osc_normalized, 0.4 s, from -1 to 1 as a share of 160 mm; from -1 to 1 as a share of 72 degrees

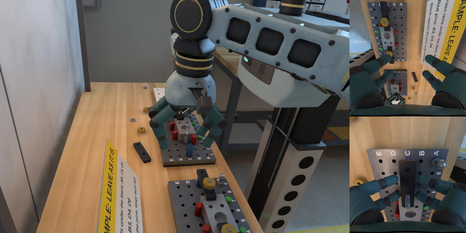R 312 -127 52, 0 0 -100, -100 0 0, 29, tips 19 -23 109, 19 23 108, -19 22 109, -19 -23 109. L 403 300 251, 0 0 -100, 100 -1 0, 64, tips 19 40 124, 19 -39 124, -19 -40 124, -19 40 124. Base. Camera 513 667 516, -20 -84 -50, -98 18 9

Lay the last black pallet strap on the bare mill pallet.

[0.009, 0.010, 0.155, 0.000, 0.000, 0.000, 0.46, 0.000, 0.000, 0.000, 0.000, 0.000, 0.000, 0.000, 0.000, 0.000, 0.000, -0.011, 0.007, 0.000, 0.000, 0.000, 0.000, 0.000, 0.000, -0.14, 0.000, 0.000, 0.000, 0.000, 0.000, 0.000, 0.000, 0.000, 0.000, 0.000, 0.000, 0.000, 0.000, 0.000, 0.000]
